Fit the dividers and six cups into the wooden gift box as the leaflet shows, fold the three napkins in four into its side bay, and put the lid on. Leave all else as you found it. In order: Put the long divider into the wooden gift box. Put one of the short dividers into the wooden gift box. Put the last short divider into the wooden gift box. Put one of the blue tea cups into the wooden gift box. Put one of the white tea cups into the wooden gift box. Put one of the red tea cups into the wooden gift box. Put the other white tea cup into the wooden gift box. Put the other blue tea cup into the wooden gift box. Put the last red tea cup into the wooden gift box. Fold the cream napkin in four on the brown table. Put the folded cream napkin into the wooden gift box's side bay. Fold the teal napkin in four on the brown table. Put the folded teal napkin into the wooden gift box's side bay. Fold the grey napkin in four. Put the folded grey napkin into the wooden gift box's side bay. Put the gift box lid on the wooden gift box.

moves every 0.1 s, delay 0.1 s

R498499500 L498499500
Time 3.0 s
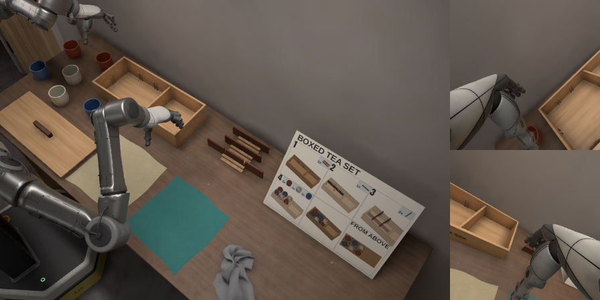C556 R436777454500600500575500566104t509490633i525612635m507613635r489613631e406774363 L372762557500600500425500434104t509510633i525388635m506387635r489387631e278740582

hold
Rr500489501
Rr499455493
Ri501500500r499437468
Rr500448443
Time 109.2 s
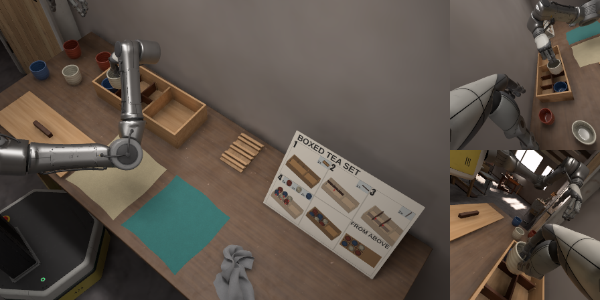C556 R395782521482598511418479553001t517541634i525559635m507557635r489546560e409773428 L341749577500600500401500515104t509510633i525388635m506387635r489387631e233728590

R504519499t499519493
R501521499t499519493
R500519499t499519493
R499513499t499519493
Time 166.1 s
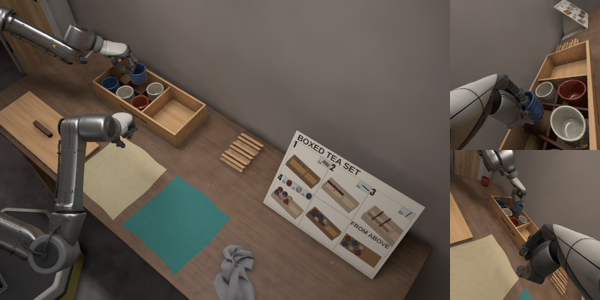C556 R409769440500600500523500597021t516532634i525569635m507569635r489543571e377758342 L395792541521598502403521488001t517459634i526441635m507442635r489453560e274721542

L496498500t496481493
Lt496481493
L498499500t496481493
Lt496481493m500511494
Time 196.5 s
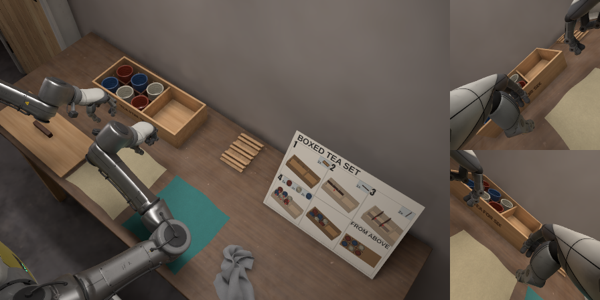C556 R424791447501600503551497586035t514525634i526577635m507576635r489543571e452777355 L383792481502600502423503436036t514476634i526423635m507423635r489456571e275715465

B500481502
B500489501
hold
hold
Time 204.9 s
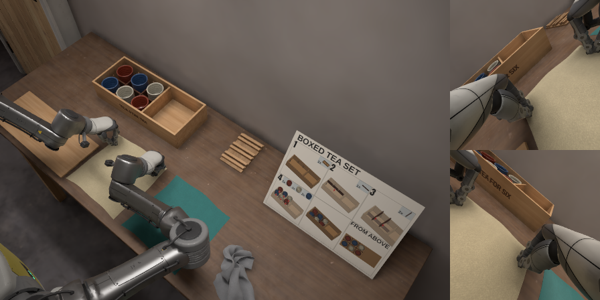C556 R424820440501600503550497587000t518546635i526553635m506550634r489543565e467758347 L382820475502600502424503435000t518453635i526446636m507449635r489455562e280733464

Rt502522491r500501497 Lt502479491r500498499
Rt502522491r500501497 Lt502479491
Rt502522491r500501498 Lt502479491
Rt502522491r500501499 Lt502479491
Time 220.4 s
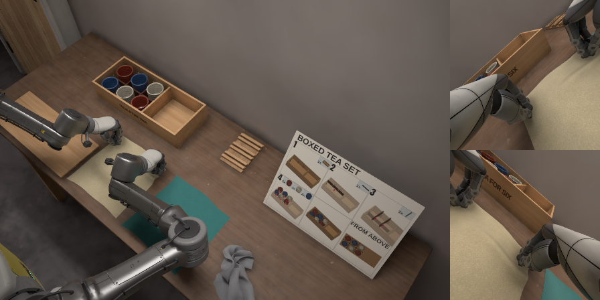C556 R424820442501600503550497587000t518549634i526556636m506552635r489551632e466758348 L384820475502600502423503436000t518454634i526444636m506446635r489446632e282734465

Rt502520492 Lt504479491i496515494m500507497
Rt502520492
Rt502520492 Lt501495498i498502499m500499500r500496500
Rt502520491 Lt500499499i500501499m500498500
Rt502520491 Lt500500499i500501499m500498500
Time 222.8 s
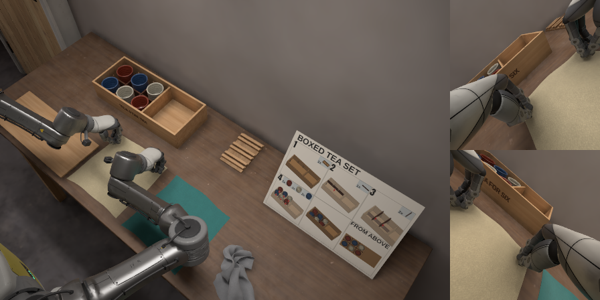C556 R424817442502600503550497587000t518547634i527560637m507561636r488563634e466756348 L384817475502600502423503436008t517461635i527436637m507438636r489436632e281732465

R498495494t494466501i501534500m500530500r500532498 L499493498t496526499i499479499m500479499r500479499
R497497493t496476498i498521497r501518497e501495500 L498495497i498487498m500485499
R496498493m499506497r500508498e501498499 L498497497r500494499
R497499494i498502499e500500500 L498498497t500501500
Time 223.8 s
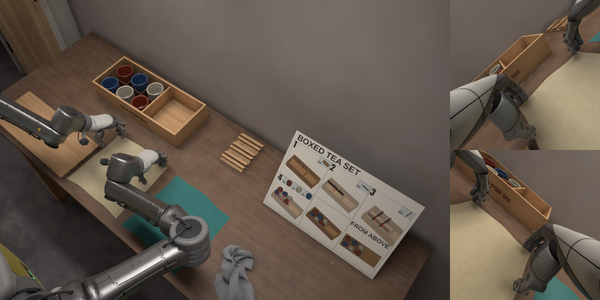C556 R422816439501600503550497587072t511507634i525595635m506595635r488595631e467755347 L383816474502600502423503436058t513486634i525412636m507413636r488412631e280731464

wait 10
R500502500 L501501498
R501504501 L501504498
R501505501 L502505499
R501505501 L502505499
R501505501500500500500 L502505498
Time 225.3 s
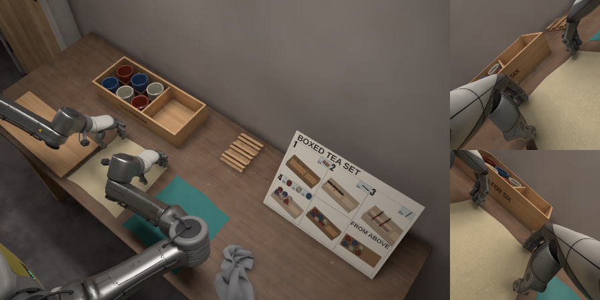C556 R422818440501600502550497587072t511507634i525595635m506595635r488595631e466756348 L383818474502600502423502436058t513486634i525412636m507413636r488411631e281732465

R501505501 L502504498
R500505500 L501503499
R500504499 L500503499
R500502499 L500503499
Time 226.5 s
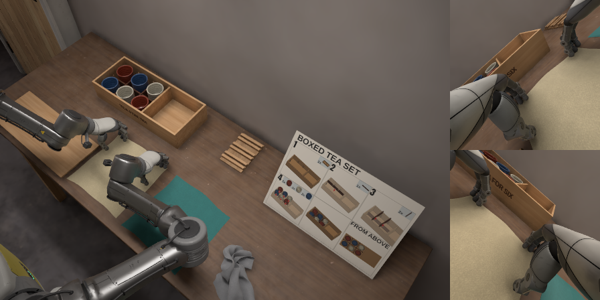C556 R422820440501600501550498587067t512509634i525592635m506593635r489591631e466758348 L384820474501600502423502436052t513483634i525415636m507415635r489416631e283733465

R500501499t501523498i499489499m500493499r500496500 Lt500501500i500501500m500501500r500499500
Rt499496500i500503500m500499500r500501500 Lt499507501r500498500
Rt498486500 Lt498512501i501494500
Rt497482501 Lt498509501
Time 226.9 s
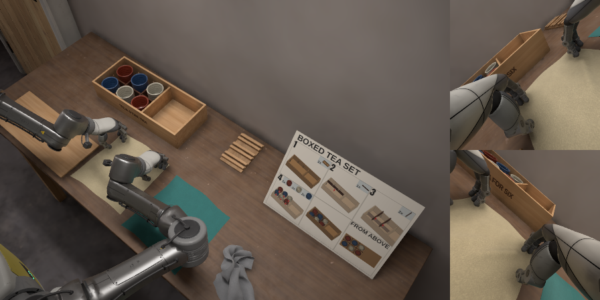C556 R422820440501600502550498587049t514522633i524586635m506588635r489589631e466758348 L384820474502600502423502436044t514478634i525417635m507416635r489416631e283733465

Rt498486500 Lt499508501i500499500
Lt499507501
R500499499500500500500t499494500 L500499499i500501500
Rt500497500 Lt499505500
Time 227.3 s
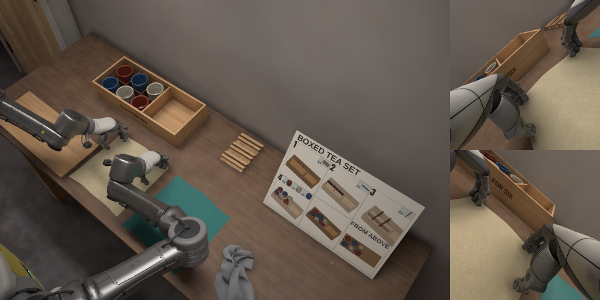C556 R422821440501600502550498587067t511507633i525590635m506590635r489591631e466758348 L384820474502600502423502436051t513483634i525416635m507416635r489416631e283733465

Rt500501500
Rt501506500 Lt500502500
Lt500501500
Rt501505500 Lt500499500
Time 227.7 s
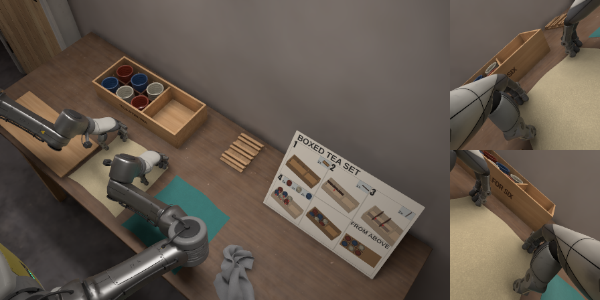C556 R422820440501600501550498587064t512509634i525590635m506590635r489591631e466758348 L384820474502600502423502436054t512486634i525416635m507416635r489416631e283733465

Lt500498500
hold
Lt500497500
R500500499 L500500499t501497500
R500501498 L500501498t501496500
R500501498501500500500t500502500i500499500r500497500 L499502498i500501500m500501500r500501500
R500501498t500507500i500496500m500498500r500494500 L500502498t500494500i500502500r500504500
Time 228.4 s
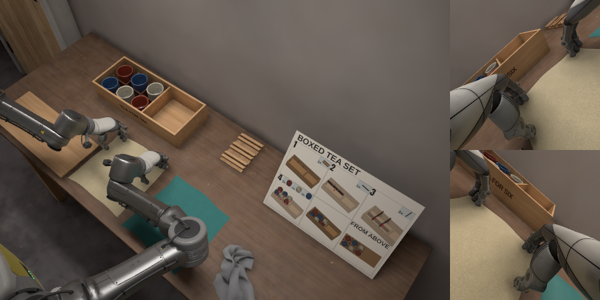C556 R422820440501600502550498587061t512512633i525590635m506590635r489589631e466758348 L384820474501600502423502436051t513484634i525417635m507417635r489416631e282733465

Rt500501500i500499500m500499500r500499500 Lt501488498i499506499m500504499r500506500
Lt501480497i499510499m500506499r500506500
Rt500499501i500501500 Lt500499500i500498500m500499500r500498500
Rt500501501i500499500r500498500 Lt499503501i501498501m500499501r500498500
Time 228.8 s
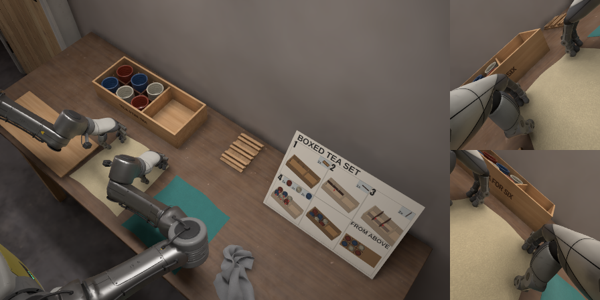C556 R422820440501600502550498587059t512513634i525589635m506588635r489589631e466758348 L384821474501600502423502436033t515471633i524424635m507421635r489421631e283733465

Rt500507500i500496500m500498500r500494500 Lt498510502i501495501r500497500
Rt500501500i500499500m500499500r500499500 Lt498509501
Rt500505500i500498500m500498500r500499500 Lt498510501
Rt501511499i500495500m500497500r500497500 Lt499507501i500501500m500501500r500501500
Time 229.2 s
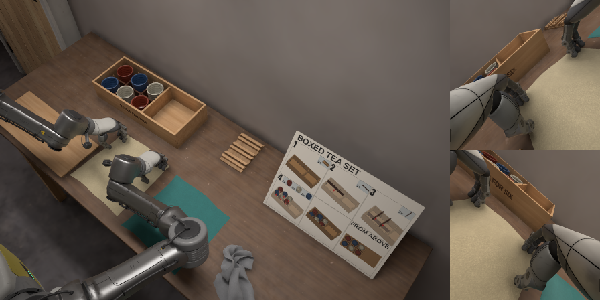C556 R422820440501600502550498587056t513515634i525586636m506587635r489586631e466758348 L384820474502600502423502436042t514477634i525419636m507419635r489418631e283733465

Rt500502500i500498500r500499500 Lt499506501
Rt500507500i500496500m500497500r500497500
Rt499497500i500502500m501500500r500502500 Li500501500
Rt500499500i500499500m501500500r500499500 Lt500501500r500503500
Ri500501500m500499500r500500501 Lt500494499i500504499m500502499r500506500
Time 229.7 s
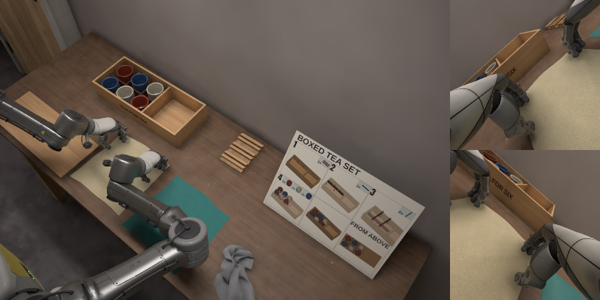C556 R422820440501600502550498587048t513519634i525583636m507584635r489584631e466758348 L384820474502600502423502436041t514478634i525420636m507420635r489420631e283733465

Rt500501500i500498500m500497500r500498500 L499502499500500500500t501489498i499507499m500504499
Rt500505500i500497500m500499500r500495500 Lt501482496i499509498m500505499
Rt500500501i500499500m500499500r500499500 Lt501482496i499509498m500505499r500502500
Rt500504500i500498500m500499500r500498500 Lt499507502i501496501m500500501r500498500
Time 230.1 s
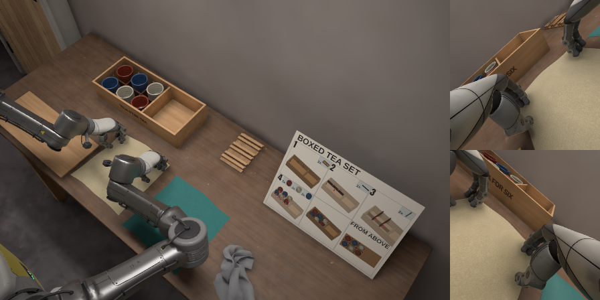C556 R422820440501600502550498587045t514520634i525581636m507582635r489581631e466758348 L384821474502600502423502436016t517461631i524431633m507426634r489426631e283734465

Rt500501500i501500500r500501500
Rr500501500 Lm500497502
Ri500501500 Lt498509502r500499500
Rt500501500i500498500m500499500r500499500 Li500501500m500501500r500501500
Rt500503500i499497500r500496500 Lt499507501
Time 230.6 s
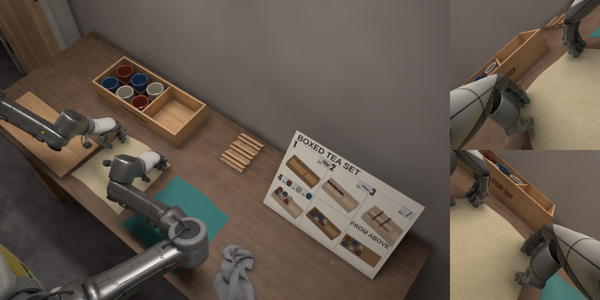C556 R422820440501600502550498587044t514521634i525581636m507581635r489581631e466758348 L384820474502600502423502436032t515472634i525423635m507424636r489423631e283733465

Rt501509499i499495499m500498500r500494500 Lt499503501m500502500
Rt500503500i500498500m500498500r500498500 Lt500499500r500503500
Rt500503500i500497500r500498500 Lt501490498i499505499m500503499r500505500
Rt500509498i500494499m500497499r500496500 Lt501483495i499509498m500505498r500505500
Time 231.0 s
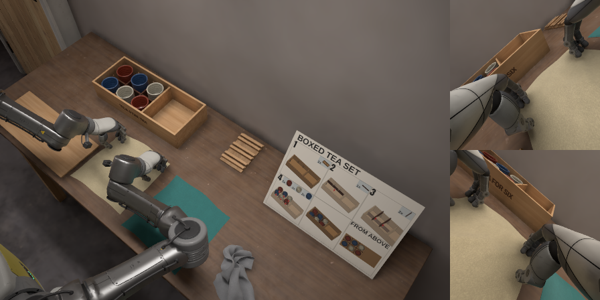C556 R422820440501600502550498587037t514525634i525577635m507579635r489577631e466758348 L384820474501600501423502436028t515470634i525426635m507426635r489427631e283733465

Rt500501500i500499500m500498500r500499500 Lt502481495i499510498m500505498
Rt500503500i500499500r500498500 Lt500487496i499507498m500504499r500503500
Rt500508499i500495499m500497500r500497500 Lt499495499i500504499m500503500
Rt499497501i500501500m500499500r500501500 Lt498503502i500500501r500503500
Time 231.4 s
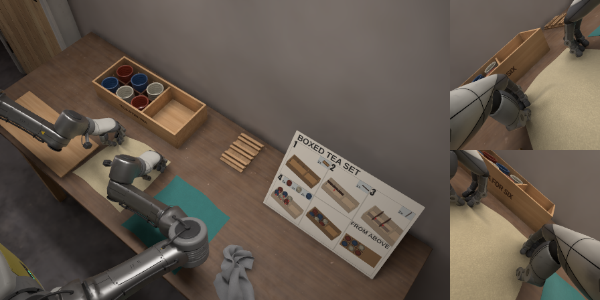C556 R422821440501600502550498587025t516532633i525571634m507576635r489573631e466758348 L384821474502600502423502436002t518453629i524436633m506432633r489431631e283734465

Rt499500500i500499500m500499500r500501500 Lt498506503i500498502r500503500
Rt500504499i500497500m500498500r500497500 Lt498506502i500498501m500500501r500503500
Rt499496501i500502501m500501501r500499500 Lt498505502r500503500
Rt500503500i500499500m500499500r500497500 Lt498512503i501493502m500497502r500495500
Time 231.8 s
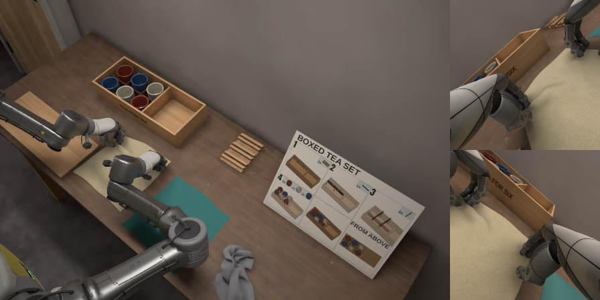C556 R422821440501600502550497587024t516532633i525570635m507575635r489572631e466758348 L384821474502600502423502436009t517459632i524435634m506433634r489435631e282734465

Rt500508498i500496499m500497499r500497500 Li501492502m500496501
Rt500508499i500495499 Lt498512502i501494502m500496501
Rt500503500i500498500m500498500 Lt498510502m500497501
Rt499498501i500501500r500498500 Lt498510501m500500501
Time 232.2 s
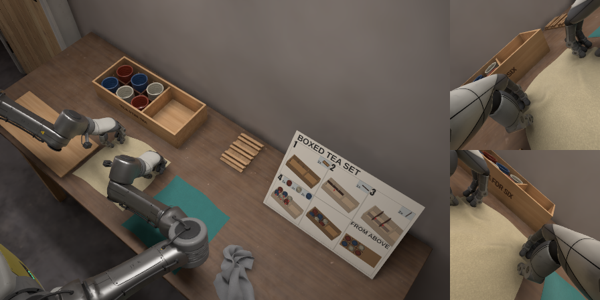C556 R422821440501600502550497587015t517538632i525568634m507572634r489569631e466758348 L384820474502600502423502436022t516467634i525428636m507428636r489429631e283733465

Rt499497501r500498500 Lm500501500
Rt499496501i500501500m500499500r500498500
Rt499496501i500501501 Lm500501499
Lt499504501i500502500m500502500r500501500
R500501499499500501500t499502500i500497500m500499500 L500502499499500501500t500498501i500503500m500502500r500502500
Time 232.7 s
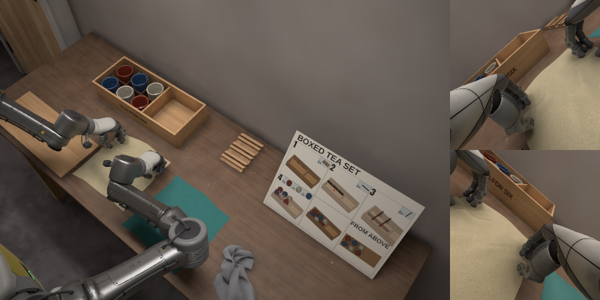C556 R422821440501600502550498587017t516536633i525569635m507571635r489567631e466758348 L384820474502600501423502436025t515471634i525429636m506430635r489429631e283733465

R500501499498500501500t500508498i499494498m500497499r500499500 Lt500494499i500506498m500502499r500505500
Rt501515495i499491497m500495499 L499502498499500501500t501485496i499510497m500504498r500507500
Rt501513496i499492498m500495499r500498500 Lt502478493i498513496m500507498r500506500
Rt500507498 Lt501483495
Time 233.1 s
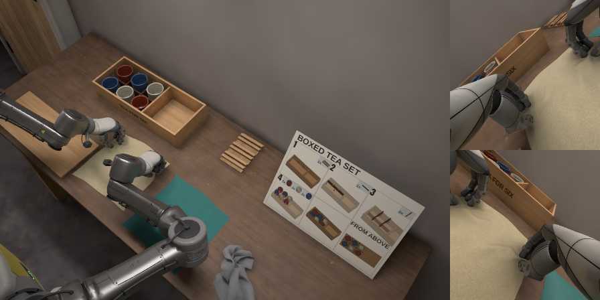C556 R422821440500600501550499587001t518547630i524562633m506566633r489565631e466758348 L384821474501600500423500436005t517458631i524439633m506435634r489436631e283733465

Rt499502500i500498500r500498500 L500500499t500492497r500502500
Rt499503499i500497499m500499500r500498500 Lt499495499i500505499m500502500r500502500
Rt499501500i500497500r500498500 Lt499495499m500502500r500502500
Rt499506498i500495499m500498500r500498500 Lt499495499i500505499m500502500r500503500
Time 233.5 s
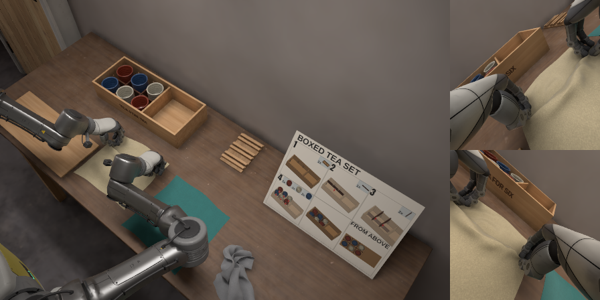C556 R422821440500600501550499587000t518547631i524561634m506565633r489563631e466758348 L384821474501600500423501436000t518452630i524442633m506439633r489439631e283733465

Rt500508497i499494498m500497500 Lt499495499m500503500r500503500
Rt500509497i499493498r500498500 Lt499494498i499506499r500503500
Rt500509497m500498500 Lt500494498m500503500
Rt500509497m500498500 Lt500492497i499507498m500503499r500502500
Rt500510496i499492497m500497499r500499500 Lt500492497i499507497m500503499r500502500
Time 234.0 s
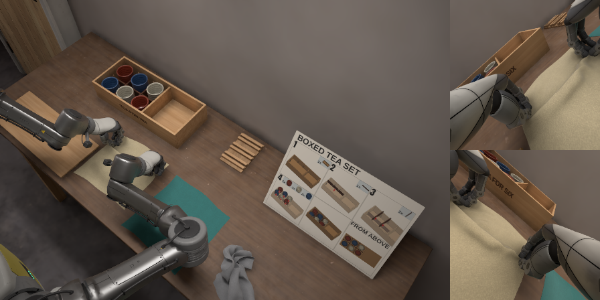C556 R422821440500600501550499587000t518547631i524561634m507562634r489560631e466758348 L384821474501600500423501436000t518453631i524443634m507441634r489443631e283733465

Rt500510496i499491497r500498500 Lt500490497i499508497m500503499r500502500
Rt500510496 Lt500490496
Rt500510496 Lt500490496m499503499r500501500
Rt500510496 Lt500490496i499509497m499504499r500501500
Rt500510496 Lt500490496
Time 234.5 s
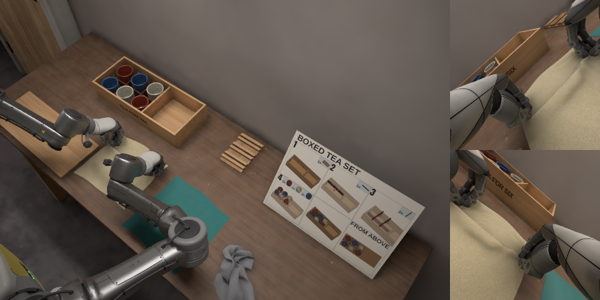C556 R422821440500600501550499587000t518547631i524561634m507562634r489559631e466758348 L384821474501600500423501436000t518452631i525443634m506442634r489445631e283733465

Rt500511496 Lt500490496r500501500
Rt500511496 Lt500489496
Rt500510496m500497499 Lt500489496r500501500
Rt500510496 Lt500489496m500504499
Rt500511496 Lt500488495m500504498
Rt500511496 Lt501488495i498509496r500501500
Rt500511496 Lt501488495
Rt500511496i499490497r500499500 Lt501488495
Rt500511495 Lt501488495
Rt500511495 Lt501488495
Rt500511495m499496499 Lt501488495
Rt500511495 Lt501488495
Rt500512495 Lt501488495
Rt500512495 Lt501488495
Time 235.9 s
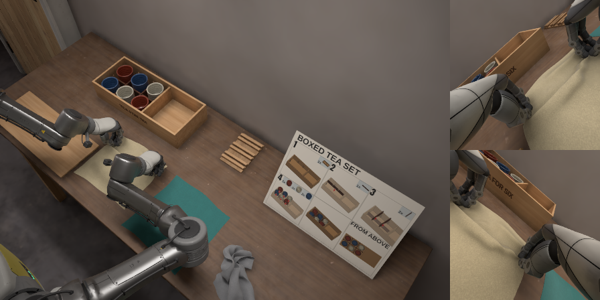C556 R422821440500600501550499587000t518548632i525561635m506560634r489558631e466758348 L384821474501600500423501436000t518452632i525444634m506443634r489447631e283733465

R500500499t500509497i498492497m500498499 L500500498t500491497i498507498m500502499r500498500
R500499499t499501500i499496499m501500500r500503500 L500499499t499498500i499502499m501500500r500495500
Rt498490502i500504500m501505501r500508500 L500499499t498509502i500494501m501494501r500492500
Rt498488502i500505500m500506501r500508500 Lt498513502i500490500m500491501r500492499
Rt498488502i500506500m500506501r500506500 Lt498513502i500490501m500491501r500491500
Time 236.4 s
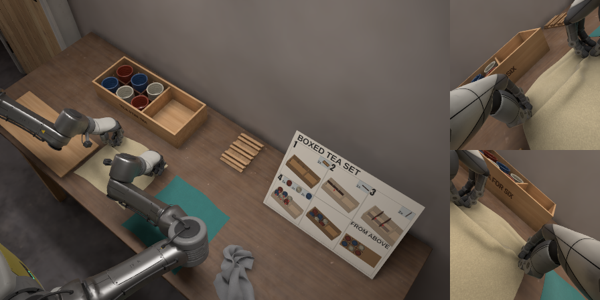C556 R422821440500600500550499587007t517540633i525563635m507564635r489564631e466758348 L384821474501600500423500436004t517459633i525440635m507438635r489439631e283733465

R500498499i500503501m500502501 Lt499507501i500491501
Lt499504501m500496501
Rt500497500i500501500m500501500r500501500 Lm500497500
Ri500502500m500502500r500502500 Lt499505500i500495500m500496500r500497500
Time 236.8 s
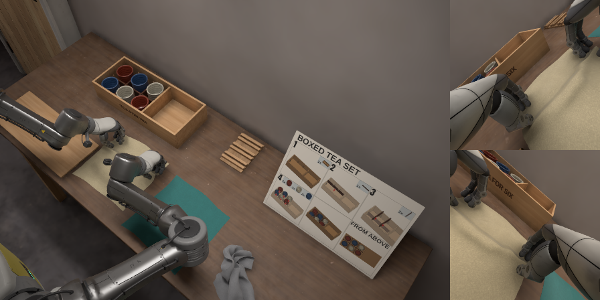C556 R422820440500600500550499587017t516533634i525566636m507566635r489567631e466758348 L384820474501600500423501436017t516465634i525432635m507432635r489433631e283733465

Rt500499500r500502500 Lt499506500m500496500
Lm500499500
R500499498m500501500r500501500 Lt499506500i500497500m500499500r500498500
Rt500498500i500503500m500503500r500503500 Lt499506500i500497500m500499500r500498500
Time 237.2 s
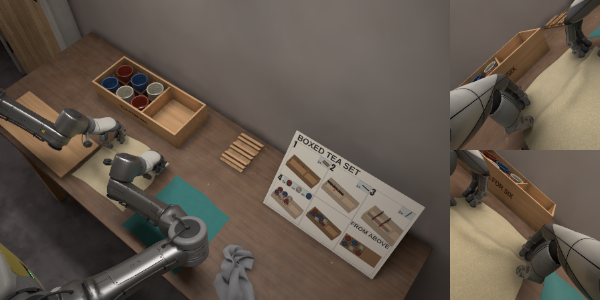C556 R422820440500600501550499587020t516532634i525568636m507568636r489569631e466758348 L384820474501600500423500436023t515469634i525428635m507430635r489430631e283733465

Lt499506500r500498500
Lt499505501i500496501
Rt500499500 Lt500494499i500502500m500501500r500503500
Lt501485497i499507498m500504499r500504500
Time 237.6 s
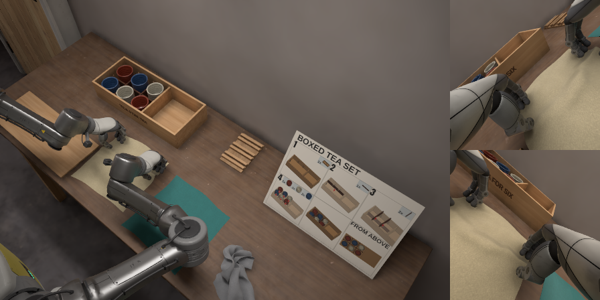C556 R422820440500600501550499587024t515531634i525571636m507571636r489572631e466758348 L384820474501600500423500436028t515472634i525427635m507429635r489429631e283733465

Lt502479494i499511497m500505498
Rt500497500i500502500m500503500r500502500 Lt500488497i499507499m500503499r500501500
Lt498504501i500498501m500498501r500497500
Ri500502500m500502500r500502500 Lt497516504i501491502m500494501r500494500
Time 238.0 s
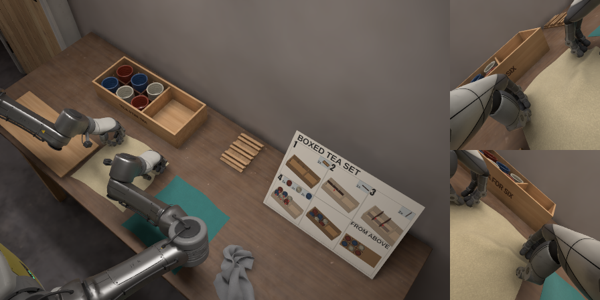C556 R422820440500600500550499587029t515528634i525573636m507574636r489574631e466758348 L384821474500600500423500436009t517459631i524433634m507432634r489430631e283733465

Lt497517504i501491502m500493502r500494500
Lm500494501
Lt499504501m500499501r500499500
R500498499t499496500i500504500m500504500r500504500 L500498499t499506500i501495500m500496500r500497500
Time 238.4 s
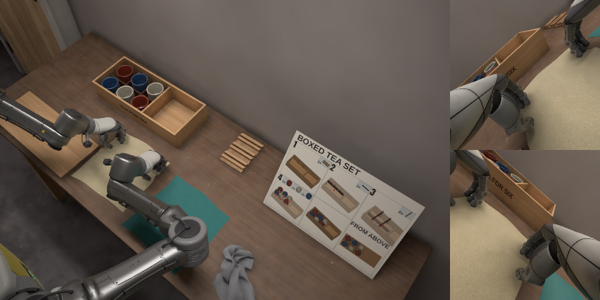C556 R422820440500600500550499587030t515528634i525574636m507574636r489574631e466758348 L384820474501600500423500436028t515471634i525427635m507427635r489426631e283733465

R500496499t499493500i500507500m500507500r500507500 L500497499t498510500i501491500m500492500r500494500
R500494499t498490500i500510500m500510500r500510500 L500494498t498511500i500490500m500490500r500491500
R500492499t498490500i500510500m500510500r500510500 L500490498t498510500i500491500m500490500r500490500
R500490498t498489500i500511500m500511500r500511500 L500488499t499509500i500491500m500491500r500490500
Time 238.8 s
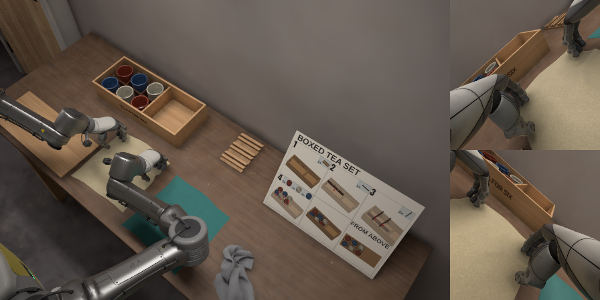C556 R422818440500600501550499587050t513518634i525584636m507584636r489585631e466756348 L384818474500600500423500436050t513482634i525416635m507416635r489416631e282731465

R500489498t498489500i500511500m500511500r500511500 L500488499t498509500i500490500m500490500r500489500
R500489499t498489500i500511500m500511500r500511500 L500489498t498510500i500489500m500490500r500489500
R500490499t498489500i500511500m500511500r500511500 L500490498t498511500i500489500m500489500r500489500
R499491497t498489500i500510500m500511500r500510500 L499491497t498511500i500490500m500489500r500489500
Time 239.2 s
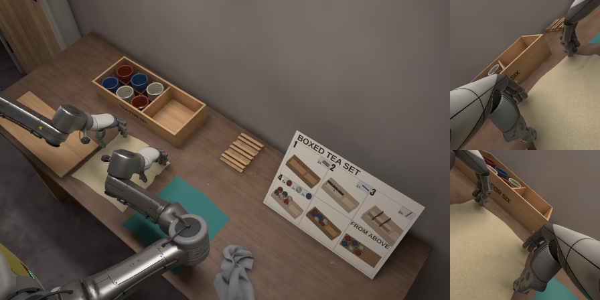C556 R422814440500600501550499587078t511504634i525599636m507598636r489599632e466754348 L384814474501600500423501436075t511495634i525403636m507403635r488402631e282729464

R497492496t498490500i500510500m500510500r500510500 L498492495t498511500i500490500m500489500r500489500
R496493496t499490499i500507500m500510500r500510500 L497493493500499500500t498510499i500491500m500489500r500490500
R495494495500501500500i500506499r500508500 L496495493t499508499i500492500m500492500r500492500
R494496494i500504499e499497502 L496497492500499500500m500495500
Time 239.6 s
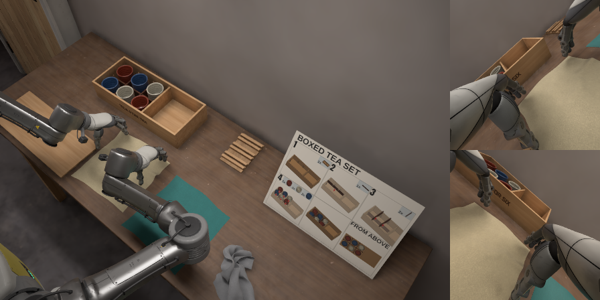C556 R420811439500600501550499586104t509491633i525610635m507612636r489613632e467753348 L382811471501600500424501435104t509509633i525388635m507389636r488388632e280727464

R493498493500501500500e499498502 L495498490
R492499493500501500500m500501500e498500503 L494498489500499500500
R492500492500501500500 L494499490
R492499492500501500500 L495499490500499500500
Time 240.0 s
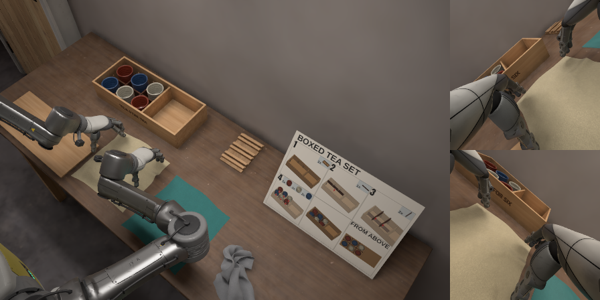C556 R417811436500600501552499586104t509490633i525613635m507612636r489614632e466752349 L380811468501600500425501434104t509510633i525389635m507387636r488387632e278727463

R492499492 L494499489e499497500
R492499493500501500500 L494499489501499501500e501498500
R492500492500501500500 L495499489501499500500
R492500492500501500500 L494500490500499500500
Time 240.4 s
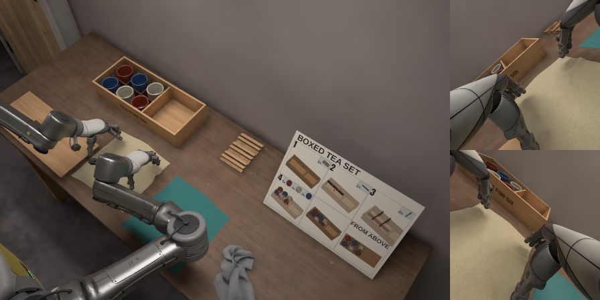C556 R414811433500600501553499585104t509490633i525613635m507613636r489614632e466753350 L377811463501600501426501433104t509510633i525389635m507387636r488387632e277727463

R492499493 L494499490
R491499493500501500500 L494499490500499500500
R493499493 L495499490
R494499494 L496500492
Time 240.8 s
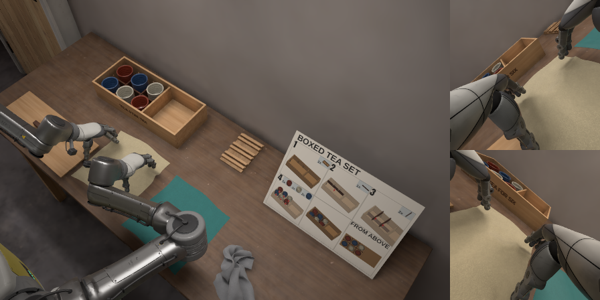C556 R410811431500600501554499584104t509490633i525613635m507613636r489614632e465754351 L375811460501600501427501432104t509510633i525389635m507387636r488387632e275728463

R496499495 L497500494
R498499497 L498499496
hold
hold
